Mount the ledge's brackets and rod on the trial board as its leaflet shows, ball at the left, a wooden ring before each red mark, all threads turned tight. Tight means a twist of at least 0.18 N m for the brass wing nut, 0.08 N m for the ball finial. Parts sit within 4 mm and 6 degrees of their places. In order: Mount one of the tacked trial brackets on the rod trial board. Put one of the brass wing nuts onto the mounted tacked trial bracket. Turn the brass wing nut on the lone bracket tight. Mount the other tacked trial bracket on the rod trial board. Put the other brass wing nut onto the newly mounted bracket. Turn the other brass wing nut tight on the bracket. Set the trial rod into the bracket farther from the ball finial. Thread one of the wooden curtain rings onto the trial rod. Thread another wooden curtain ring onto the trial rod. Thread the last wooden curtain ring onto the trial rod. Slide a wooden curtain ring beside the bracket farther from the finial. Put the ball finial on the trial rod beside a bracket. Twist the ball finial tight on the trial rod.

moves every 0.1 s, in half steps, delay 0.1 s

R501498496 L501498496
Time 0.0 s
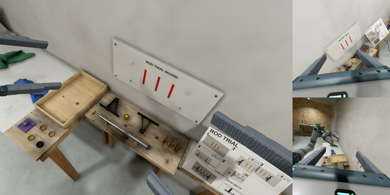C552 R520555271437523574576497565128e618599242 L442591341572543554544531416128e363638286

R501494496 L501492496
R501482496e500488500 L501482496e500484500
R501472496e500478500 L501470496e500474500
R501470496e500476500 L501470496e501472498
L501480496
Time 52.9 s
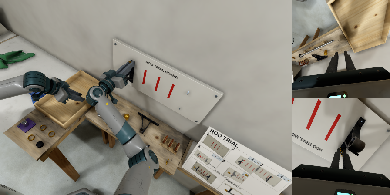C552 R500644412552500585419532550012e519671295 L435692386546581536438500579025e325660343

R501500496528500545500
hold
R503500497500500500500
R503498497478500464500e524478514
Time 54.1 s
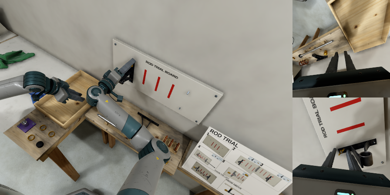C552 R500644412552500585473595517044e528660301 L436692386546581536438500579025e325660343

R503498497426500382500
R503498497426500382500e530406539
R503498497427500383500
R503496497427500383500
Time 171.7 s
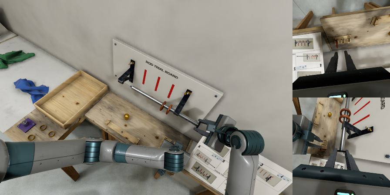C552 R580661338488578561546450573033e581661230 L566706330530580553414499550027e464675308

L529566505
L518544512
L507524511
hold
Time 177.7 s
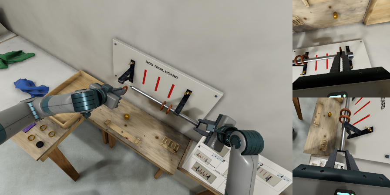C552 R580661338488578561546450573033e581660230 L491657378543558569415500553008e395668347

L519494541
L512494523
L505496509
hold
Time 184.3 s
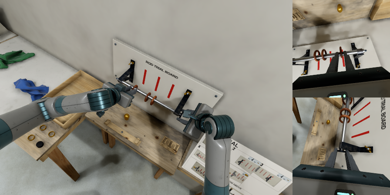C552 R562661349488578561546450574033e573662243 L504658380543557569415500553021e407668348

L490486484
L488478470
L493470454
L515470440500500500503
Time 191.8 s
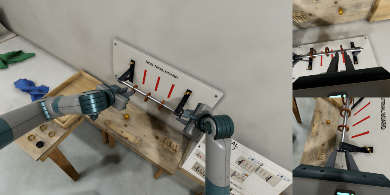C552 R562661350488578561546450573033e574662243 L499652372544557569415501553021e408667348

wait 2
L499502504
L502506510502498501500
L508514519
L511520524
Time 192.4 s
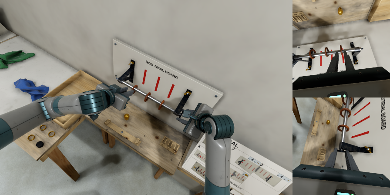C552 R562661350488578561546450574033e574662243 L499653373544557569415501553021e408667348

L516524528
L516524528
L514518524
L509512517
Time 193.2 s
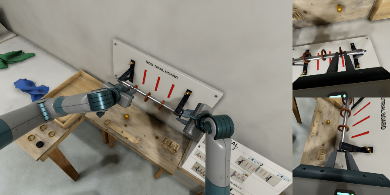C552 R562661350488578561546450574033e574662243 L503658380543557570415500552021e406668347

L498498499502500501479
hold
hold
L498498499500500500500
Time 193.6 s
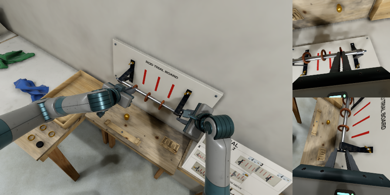C552 R562661350488578561546450574033e574662243 L503658380542557570415499552008e406668347

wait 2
L498496499
hold
L498494499
hold
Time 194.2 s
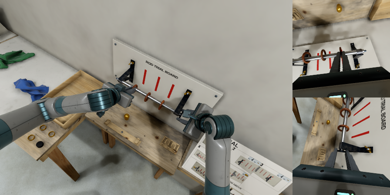C552 R562661350488578561546450574033e574662243 L503658380542557570415499552008e407668347

L497498497
L497500497
hold
L498500499
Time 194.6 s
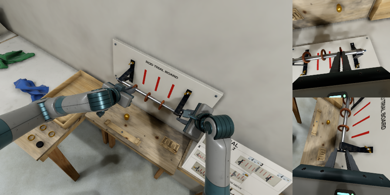C552 R562661350488578561546450574033e574662243 L503658380542557570415499552008e406668347

hold
hold
L498498499500500500513
hold
hold
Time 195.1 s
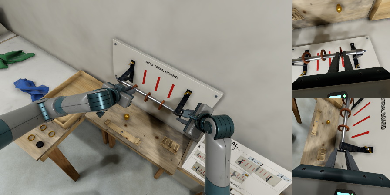C552 R562661350488578561546450574033e574662243 L503658380543557570415499552021e406668347

hold
hold
hold
L495494493
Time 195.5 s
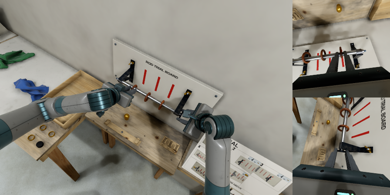C552 R562661350488578561546450574033e574662243 L503658380542557570415499552021e406668347

L490488484
L483484473500500500507
L476488466499502502500e493496505
L472512467493506505509
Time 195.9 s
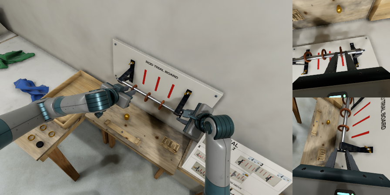C552 R562661350488578561546450574033e574662243 L501657378543557570415499552028e406668347

L472550477491510508500
L475590490487516513508
L476620501485518516500
L478634508482522516506
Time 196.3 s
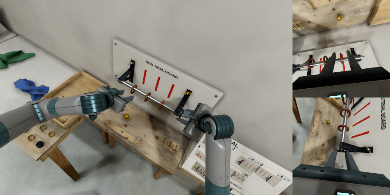C552 R562661350488578561546450573033e574662243 L497665375544563565418498557045e400670346

L477642510482522516500e415510478
L477646510483524515500e421504480
L478646508483524515500
L480646509482524513500
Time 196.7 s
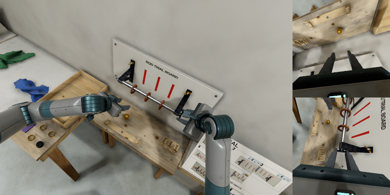C552 R562661350488578561546450574033e574662243 L494689377545573553426497567051e387672343

L481642511483522512500
L489632514484520510500
L497618516488516508500
L507592516
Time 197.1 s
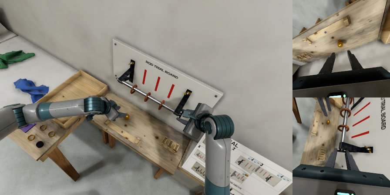C552 R562661350488578561546450574033e574662243 L492712379545580540435498576051e379673340

L513566513496506502500
L511538509
L506518505
hold
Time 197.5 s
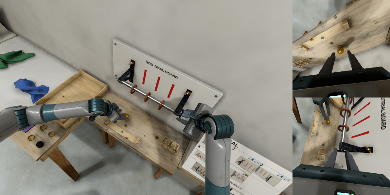C552 R562661350488578561546450574033e574662243 L493722381545582536438500578051e380674339

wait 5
L501496498
hold
hold
L503502500
L506506499
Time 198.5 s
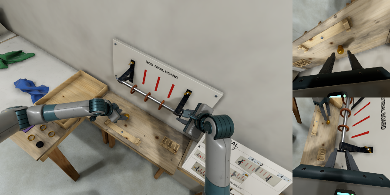C552 R562661350488578561546450574033e574662243 L494723382545582536438500578051e381674339

L509514502
L513522506
L518532509
L521536512
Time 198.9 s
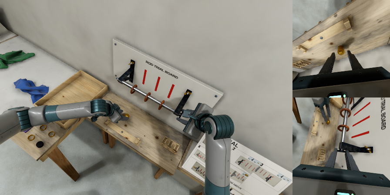C552 R562661350488578561546450574033e574662243 L496726382545582536438500578051e382675338

L520536513
L518532512
L514522508500500500500
L509514505
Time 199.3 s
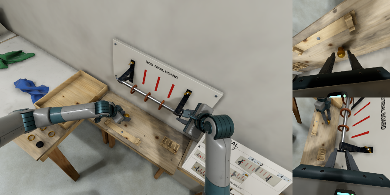C552 R562661350488578561546450574033e574662243 L499731385545582536438500578051e386677337

hold
hold
hold
L498498499500500500473
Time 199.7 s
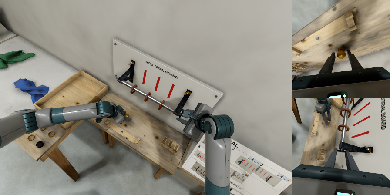C552 R562661350488578561546450574033e574662243 L500733385545582536438500578051e388677337

hold
hold
hold
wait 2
L498486499
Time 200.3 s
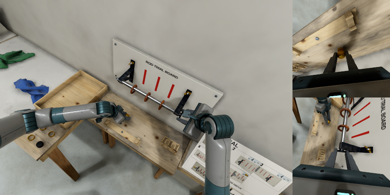C552 R562661350488578561546450574033e574662243 L500733385545582536438500578034e388677337

L498472499
L493450499499498494500e487482516
L484434500496496489500
L470426502492492478500
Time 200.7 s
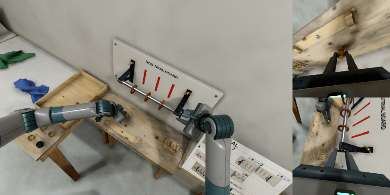C552 R562661350488578561546450574033e574662243 L500730385545582536438500578034e387676338

L458424505487490469500
L449426506484488462500
L445426507484488456500
L447426509482486455500
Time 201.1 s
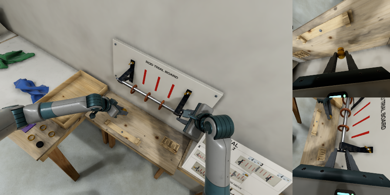C552 R562661350488578561546450574033e574662243 L494718386555577534435514575034e376673338

L448426510479488455500
L452426512478488454500
L453426514477490456500
L456426513475492454500
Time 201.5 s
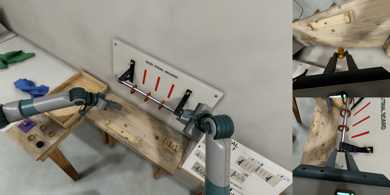C552 R562661350488578561546450573033e574662243 L485707388570565530436538567034e360668335

L459426513474494456500
L462426516473494457500
L465426518473494457500
L468424521471496459500
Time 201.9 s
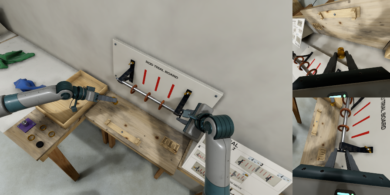C552 R562661350488578561546450574033e574662243 L479695390583550525446562557034e347661334

L470426522470498458500
L471424523468500459500
L476424524468500459500
L478422524468502459500
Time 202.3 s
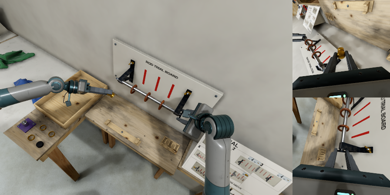C552 R562661350488578561546450574033e574662243 L473684394592534519461581544034e341656333

L481422523468504459500
L483422525468506459500
L487422526467508461500
L494426526469510462500
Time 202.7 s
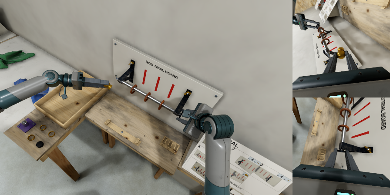C552 R562661350488578561546450574033e574662243 L470672399598516513481594528034e344663329

L501432524471510466500
L516446518477508474500
L528462510484506482500
L534478502
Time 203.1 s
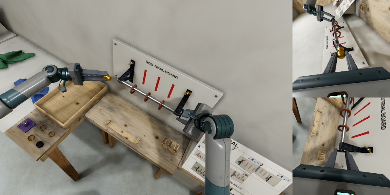C552 R561661350488578561546450574033e574662243 L470661403600499506501599512034e352668330

L530488498
L521494496
hold
hold
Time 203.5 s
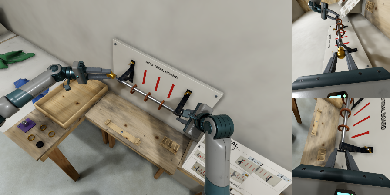C552 R561661350488578561546450574033e574662243 L474659404600495505505600509034e356670332

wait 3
L501498496
L502498494
L506498492
L510498490
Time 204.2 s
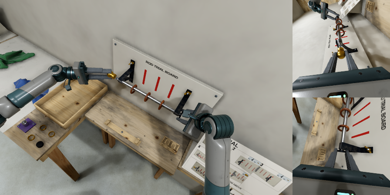C552 R561661350488578561546450574033e574662243 L475659403600495505505600509034e357670332

L512496489
L514496488
L514496488501500498500
L514498488505500497500
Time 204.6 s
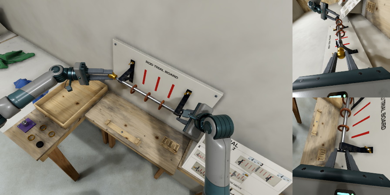C552 R561661350488578561546450574033e574662243 L477659402600495505505600508034e357670332

L512498489513500490500
L509496492523500485500
L507494495531500481500
L507494495536500478500
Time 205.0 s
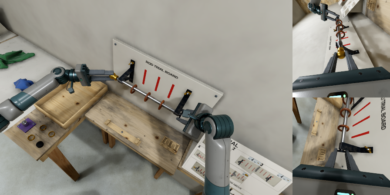C552 R561661350488578561546450574033e574662243 L478659401599491505509599514034e360674330

L508494493538500474500e569544484
L506494492538500474500e570538487
L506494492533500478500
L506494492527500483500
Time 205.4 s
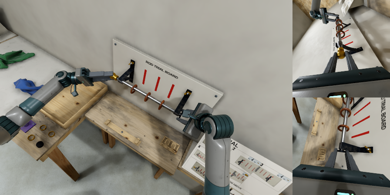C552 R562661350488578561546450573033e574662243 L478658401597477501521592534034e370681326

L505494494
L503494497
L498494499
L496496499
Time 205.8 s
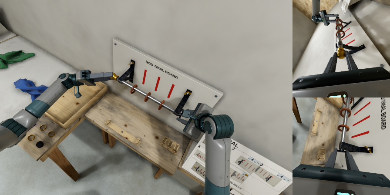C552 R562661350488579561546450574033e574662243 L478658401596470499527586544034e375683326

L494496501
L493496502
L494496501
hold
